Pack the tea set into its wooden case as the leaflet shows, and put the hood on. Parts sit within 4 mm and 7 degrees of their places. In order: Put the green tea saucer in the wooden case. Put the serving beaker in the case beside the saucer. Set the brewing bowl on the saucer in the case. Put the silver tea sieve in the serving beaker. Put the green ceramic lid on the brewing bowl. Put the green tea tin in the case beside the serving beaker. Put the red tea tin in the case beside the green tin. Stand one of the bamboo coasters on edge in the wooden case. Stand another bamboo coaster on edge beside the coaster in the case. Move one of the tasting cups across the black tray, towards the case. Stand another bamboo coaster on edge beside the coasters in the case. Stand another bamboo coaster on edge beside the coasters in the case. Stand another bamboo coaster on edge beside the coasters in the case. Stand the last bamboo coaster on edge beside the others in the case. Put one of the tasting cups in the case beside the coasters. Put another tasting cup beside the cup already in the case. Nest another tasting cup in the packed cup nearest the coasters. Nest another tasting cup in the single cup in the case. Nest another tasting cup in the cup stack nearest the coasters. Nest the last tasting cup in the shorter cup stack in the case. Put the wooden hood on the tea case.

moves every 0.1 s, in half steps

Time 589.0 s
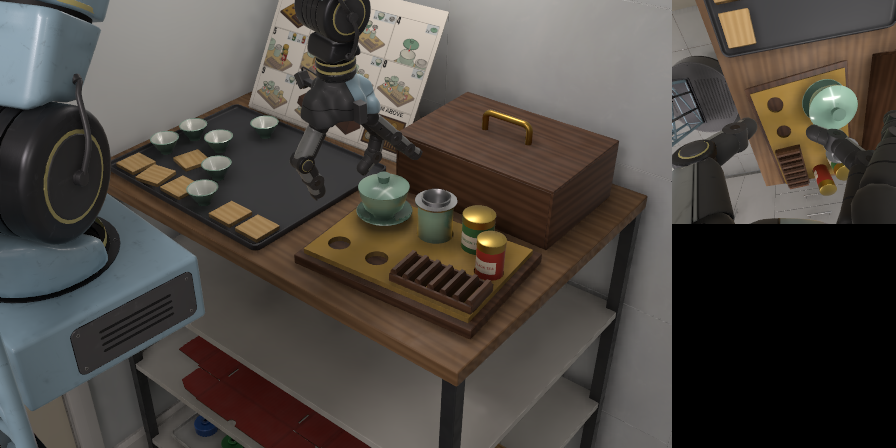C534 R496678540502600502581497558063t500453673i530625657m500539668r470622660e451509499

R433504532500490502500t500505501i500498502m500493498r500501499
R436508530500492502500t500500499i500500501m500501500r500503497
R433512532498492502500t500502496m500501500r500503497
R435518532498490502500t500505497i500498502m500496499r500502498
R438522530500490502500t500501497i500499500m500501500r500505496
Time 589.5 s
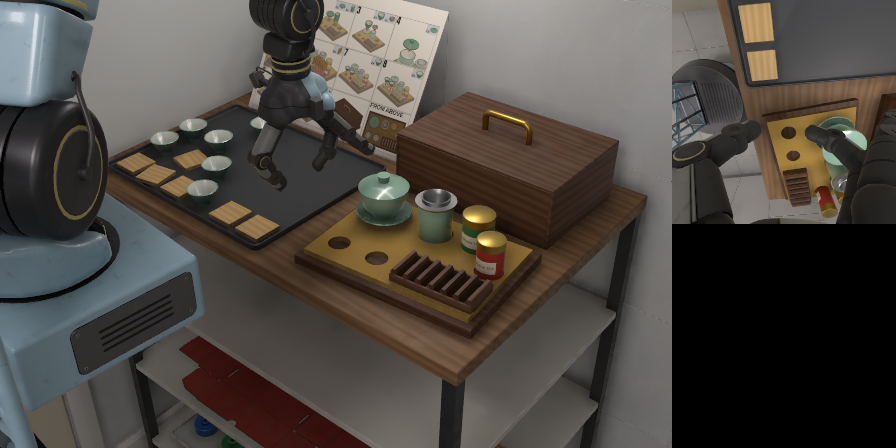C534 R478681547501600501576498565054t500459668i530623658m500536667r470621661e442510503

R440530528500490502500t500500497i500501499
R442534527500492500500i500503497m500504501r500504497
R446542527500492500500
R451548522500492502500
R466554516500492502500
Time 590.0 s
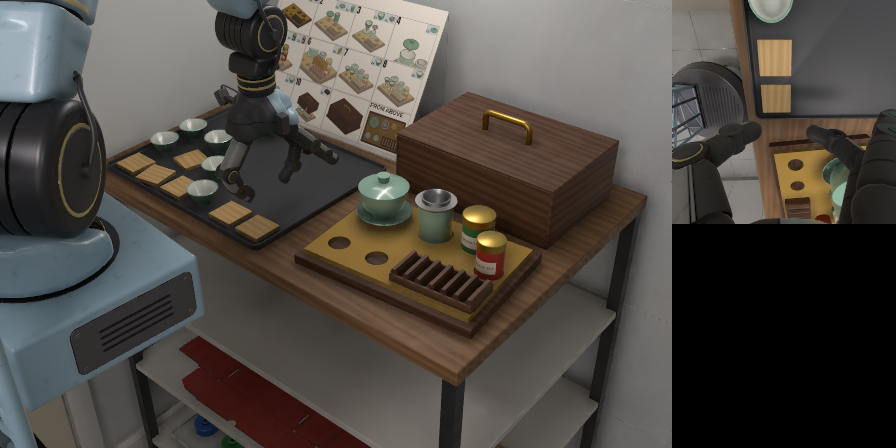C534 R465690553500600501571499570057t500459665i530622659m500539667r470624657e437516512

R476554511500494502500
R483552508500494500500
R489546507500496500500
R492540503500496500500
R498530502
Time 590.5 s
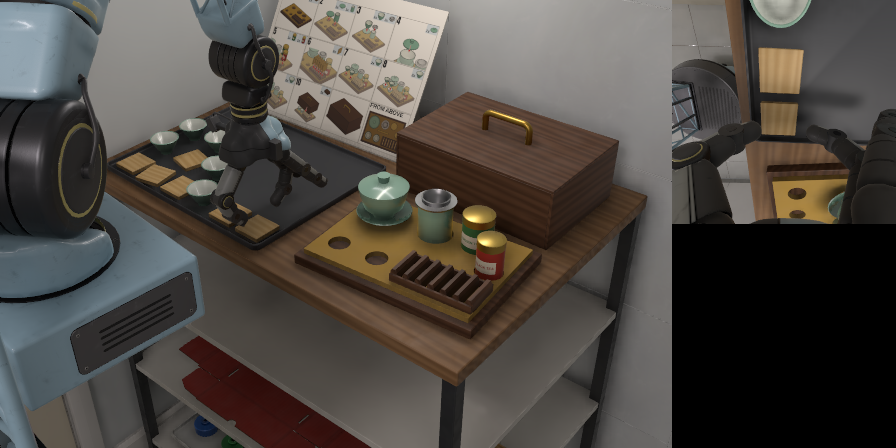C534 R461704555500600500568500574057t500459665i530622659m500539667r470624658e439526520

R500518500
hold
hold
hold
R500506498
R500512498502500502500
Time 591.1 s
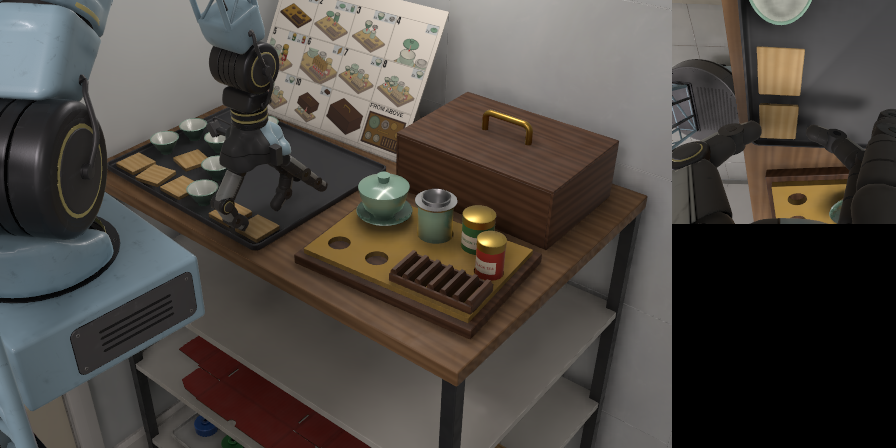C534 R461706555500600500568500574057t500459665i530622659m500539667r470624658e440528522

R500516500
R504514501
R507508507
R514502516
R520500519
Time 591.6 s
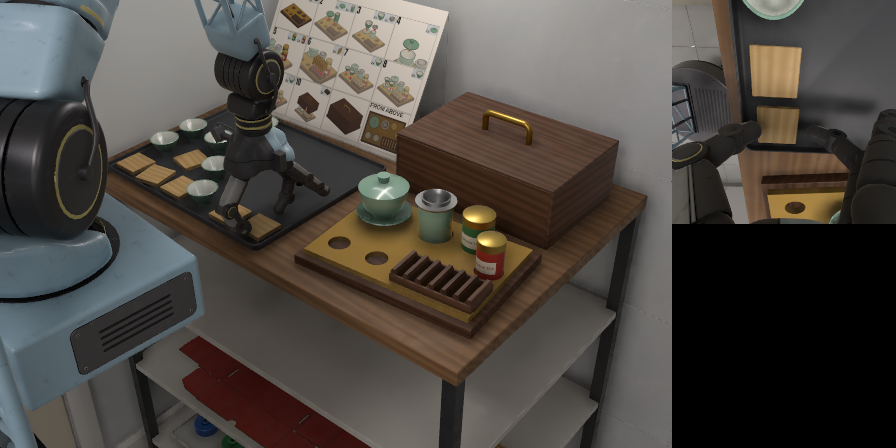C534 R462709556499600501568500574057t500459665i530622659m500539667r470624658e443530523

R520500519
R519500521
R518500518
hold
R504498503500500498500
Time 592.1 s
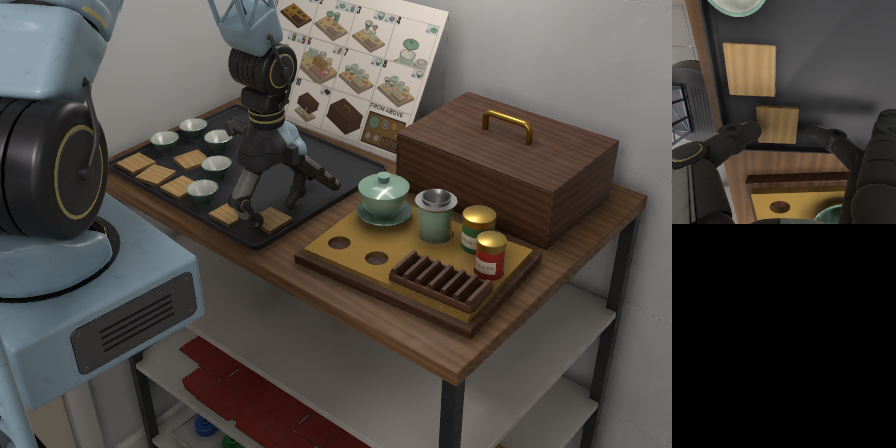C534 R466709561499600500568500574057t500459665i530622659m500539667r470624658e444532524

R495496493507500493500
R489496490511500489500
R491502491509500491500
R497512496
hold
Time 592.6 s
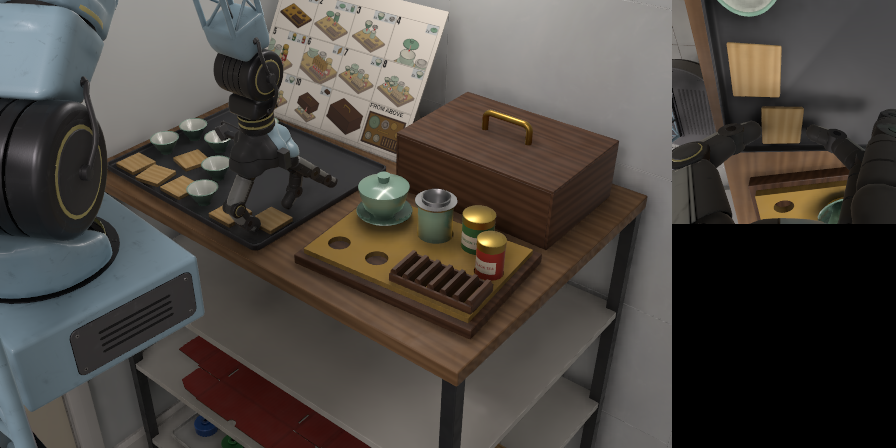C534 R465709560505600506568492573057t500459665i530622659m500539667r470624658e442531523

hold
hold
R500506500t500501498i500503497m500498497
R500508500t500505493m500495492
R502510500m500495493
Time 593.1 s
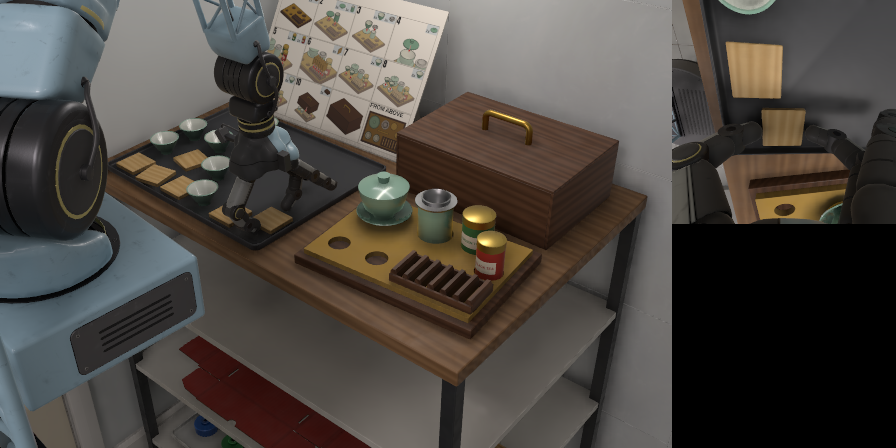C534 R465710560504600506568493573053t500461662i530622660m500537664r470624658e442531524

R502508500i500503497m500495496
R500504500m500495499
Rt500499505i500502498m500496499r500500499
Ri500500499m500496499r500498502
R500498500t500501503i500499501m500494498r500497503
